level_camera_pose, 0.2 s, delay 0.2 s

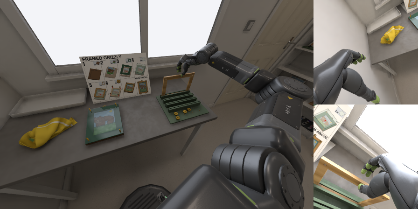R 178 331 637, -7 98 20, -35 -21 91, 26, tips 15 26 125, 24 67 126, 6 67 126, -10 40 66, -21 39 59. L -480 190 -115, 0 100 0, 59 0 -81, 96, tips 15 12 123, 21 -106 124, 4 -106 125, -13 -107 122, -28 -104 102. Base. Head -36 40. Camera 539, 4 71 71, 100 -6 0
R545583409493598520465479591026t500500500i500500500m500500500r500500500l500500500 L380548221500600500559500419096t500500500i500500500m500500500r500500500l500500500 B500500500 E500500

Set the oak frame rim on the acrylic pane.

R545589409
